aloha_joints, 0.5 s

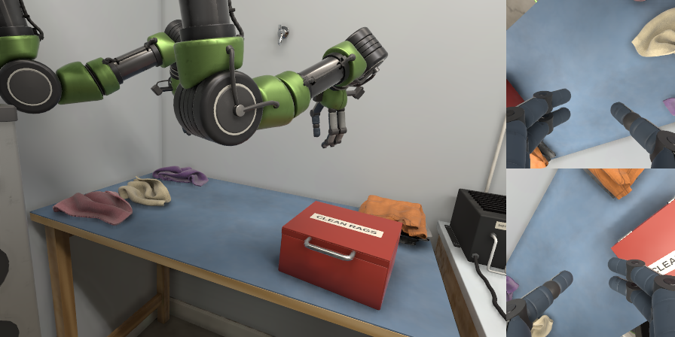R joints 29 4 112 53 -87 112, 535 -334 290, 31 12 -94, -64 -71 -30, 39, tips 0 -28 145, 12 27 147, -12 27 147. L joints -32 5 114 -37 -104 -104, 472 36 275, 9 -15 -98, 58 81 -7, 44, tips 0 31 146, 12 -30 146, -12 -30 147. Torso joints 798. Base. Camera -257 -481 397, 89 38 -25, 41 -91 7
[-0.561, 0.087, 1.983, -0.637, -1.816, -1.813, 0.35, 0.000, 0.031, 0.146, 0.012, -0.030, 0.146, -0.012, -0.030, 0.147, 0.509, 0.063, 1.949, 0.917, -1.521, 1.962, 0.31, 0.000, -0.028, 0.145, 0.012, 0.027, 0.147, -0.012, 0.027, 0.147, 0.798, 0.000, 0.000, 0.000]

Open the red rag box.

[-0.550, -0.071, 2.047, -0.690, -1.836, -1.656, 0.35, 0.000, 0.031, 0.146, 0.012, -0.029, 0.146, -0.012, -0.030, 0.147, 0.778, -0.173, 2.048, 1.057, -1.389, 1.846, 0.32, 0.000, -0.029, 0.145, 0.012, 0.027, 0.147, -0.012, 0.027, 0.146, 0.798, 0.000, 0.000, 0.000]
